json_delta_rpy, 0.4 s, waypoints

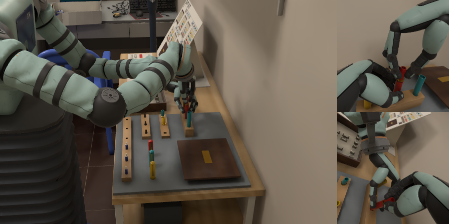R 550 -11 109, 0 -2 -100, 53 85 -1, 3, tips 13 33 104, 20 47 105, 5 48 105. L 552 -6 67, 0 -82 -57, -100 1 0, 7, tips 13 -29 104, 20 -48 105, 6 -49 105. Base. Camera 391 -1082 661, 8 87 -48, 100 -9 0

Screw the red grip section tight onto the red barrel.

{"right": {"position": {"x": 0.5, "y": 2.2, "z": 0.0}, "rotation": {"roll": 0.7, "pitch": -0.1, "yaw": -48.2}, "grip": 0.00, "thumb": {"thumb_x": 1.0, "thumb_y": 7.3, "thumb_z": -2.5}, "index": {"index_x": -1.0, "index_y": -5.0, "index_z": -2.0}, "middle": {"middle_x": 0.0, "middle_y": -5.1, "middle_z": -2.4}}, "left": {"position": {"x": 0.3, "y": 0.8, "z": 0.2}, "rotation": {"roll": 0.0, "pitch": 0.0, "yaw": 0.1}, "grip": 0.00, "thumb": {"thumb_x": 0.9, "thumb_y": -5.2, "thumb_z": -1.2}, "index": {"index_x": -0.6, "index_y": 3.8, "index_z": -1.2}, "middle": {"middle_x": -0.4, "middle_y": 4.2, "middle_z": -1.8}}}
